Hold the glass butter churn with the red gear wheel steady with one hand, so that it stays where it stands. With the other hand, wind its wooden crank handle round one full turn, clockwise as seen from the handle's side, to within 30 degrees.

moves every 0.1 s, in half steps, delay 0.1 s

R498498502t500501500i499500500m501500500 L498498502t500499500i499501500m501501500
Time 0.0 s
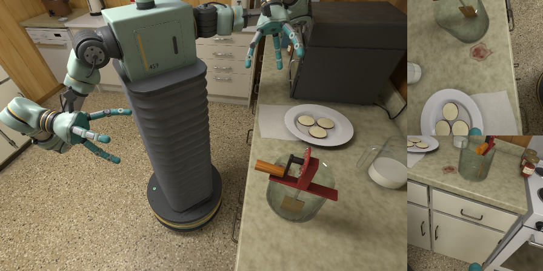C545 R435597348595529488480527406143t500418647i571541647m429541647e354635390 L550574399505577437400500493142t500582647i571459647m429459647e590563479

R501502490500496500500t500509500i492496500m508496500 L502488494504500502500t500491500i492505500m508505500
R506506470500490498500t500512500i490494500m510494500 L509472483510498505500t500488500i490506500m510506500
R519514447498482500500t500511500i491494500m509494500 L514452463519498511500t500489500i490505500m510505500
R536520430494476500500t500508499i491495499m509495499 L520438443527496518500t500492500i491505500m510505500
R557524429488474503500t500506500i491495500m509495500 L525448425526494526500t500494500i490505500m510506500
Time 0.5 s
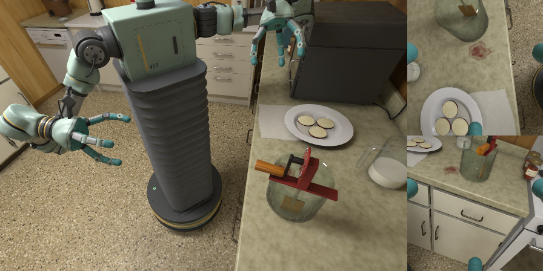C545 R438598342596528496488527404120t500432647i559534647m441534647e355632385 L552569395501582443400496492120t500568647i559466647m442466647e590559471

R578522443479476509500t500505500i491495500m509495500e541476416 L531474416520492531500t500495500i490506500m509506500
R593518462469480512500t500506500i490494500m510494500 L537508414512490535500t500495500i491506500m509506500
R601516480461482514500t500507500i491495500m509495500 L541534418506490536500t500493500i491505500m509505500
R607516491455482513500t500508500i496498500m504498500 L545554425504490536500t500492500i496502500m504502500
R608516499453482513500t500508500i497498500m503498500 L544566431502490536500t500491500i496502500m504502500
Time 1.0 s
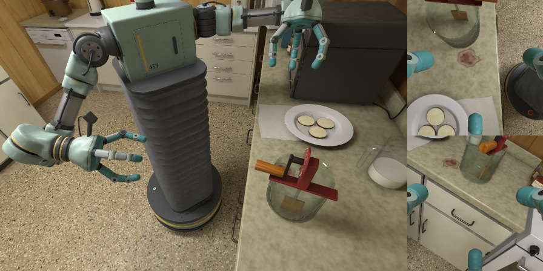C545 R453603334594534504500511401095t500441647i546527647m454527647e361629372 L557569380486586452404477486094t500560647i546473647m454474647e589559460

R608514501451482513500t500498500e568484434 L544574437500490534500t500495500i500500499m501500500
R608512503451482515500t500503500i488493499m512493499e574482437 L544580441498490532500t500497500i489506499m511506499
R608510505449480515500t500501500i499499500m501499500e580480437 L545584447496488532500t500500499i499501500m501501500
R606508507449480515500t500505500e582474439 L545586453496488530500t500501500i499501501m501500500
R606508509449480515500t500503500i505503500m495503500e584472443 L545588457494486530500t500497500i504498500m496498500
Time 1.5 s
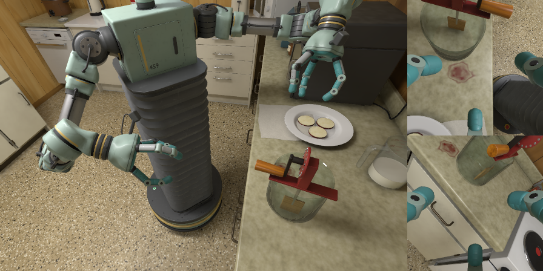C545 R475606333589545503514479403082t500446647i540523647m460523647e373625360 L566584367470581450413455480081t500553647i540477646m460477647e588571456

R604506510451482517500e582466443 L543590457494486530500
R604506510451482517500e574452441 L541590458492486530500
R602506510449482517500t500501500e566438438 L541592458492486530500
R594506510451484515500e560432442 L536588462492484526500
R581504511457486513500e557434447 L532582468493484524500
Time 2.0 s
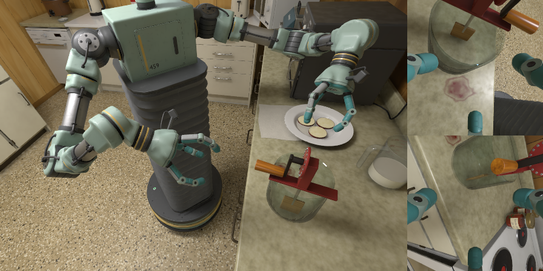C545 R496609334583555497530451418086t500449647i544525647m456525647e388618348 L574601358458572444426437474084t500550647i543475646m457475647e586585455

R565502510465488512500e551444459 L524568475493486520500
R550502509471490508500e542456471 L517552481495488516500
R532500506482494507500e529468480 L511532489
R516498505490496503500 L504516494498496504500
L500506498
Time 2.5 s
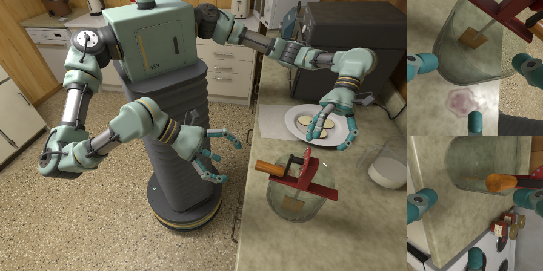C545 R507610335580560491539437433086t500449647i544525647m456525647e397607340 L579613353455565439437428471084t500550647i543475646m457475647e583595454

R500498502
hold
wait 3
R496496502 L496494502
L494492502
hold
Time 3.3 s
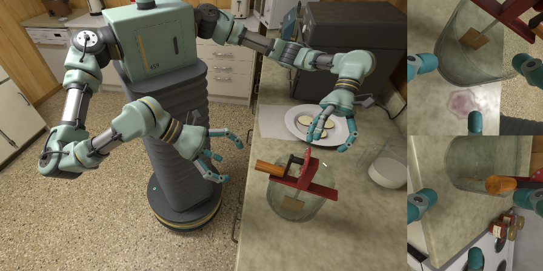C545 R508610335580560491540437434086t500449647i544525647m456525647e398606339 L579614352455564438437428471084t500550647i543475646m457475647e582595454

R496496502
R496496502
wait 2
R500500498t500505500i496497500m504497500 L486506493
R504506496e502492496 L477516483
R510510493t500505500i496497500m504497500e506492496 L468530472500500502500
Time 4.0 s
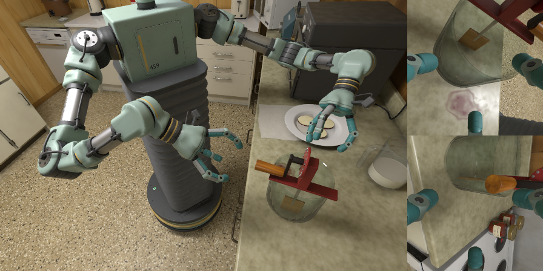C545 R508610335580560491540437434082t500452647i542524647m458524647e398606339 L578614352455564438437428471084t500550647i543475646m457475647e582595454

R515514489t500505500i496498500m504498500e508490495 L464540466
R519514487t500505500i495498500m505498500e512492495 L464548464
R523516489t500505500e516492495 L468554466500498500500
R523512491t500505500i496498500m504498500e516492495 L474550470
R520508495t500505500i496497500m504497500e516490495 L479544477
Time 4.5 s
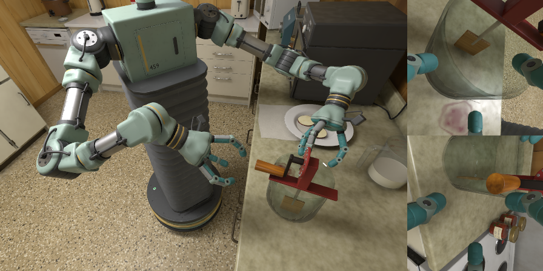C545 R512613333579560491540437434068t500459647i536521647m464521647e399604338 L572623345455564438437428471084t500550647i543475646m457475647e579600449

R516506497t500506500i496497500m504497500 L483532483
R512502499t500506500i496497500m504497500 L487524487
Rt500506500i495498500m505498500 L490514493
Rt500506500i495498500m505498500
Rt500506500i495498500m505498500
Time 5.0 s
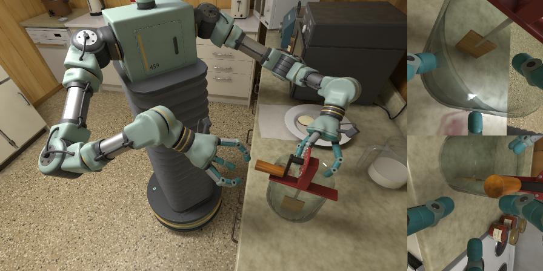C545 R515614332579560491540437434053t500468647i530518647m470518647e401603338 L570629342455564438437428471085t500550647i544474646m456475646e576604446

R498498502t500506500i496497500m504497500 Li499501501
Rt500506500i496497500m504497500 Li498501501
Rt500506500i496497500m504497500
Rt500506500i496498500m504498500
Rt500506500i496498500m504498500 Li497501500
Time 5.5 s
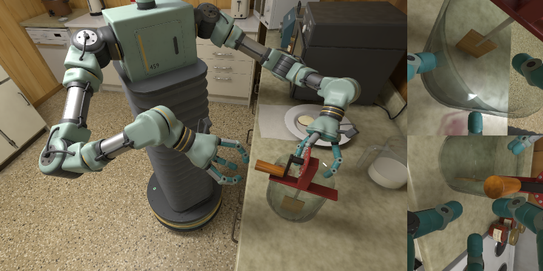C545 R515615332579560491540437434037t500478647i524514647m476514647e402603338 L570629342455564438437428470085t500550647i545474647m456475646e576604446

Rt500506500i496498500m504498500 Lt500488500
Rt500506500i496497500m504497500 Lt500487502
Rt500506500i496497500m504497500 Lt500484501i498501500
Rt500506500i495497500m505497500 Lt500476494
Rt500506500i495498500m505498500 Lt500472489
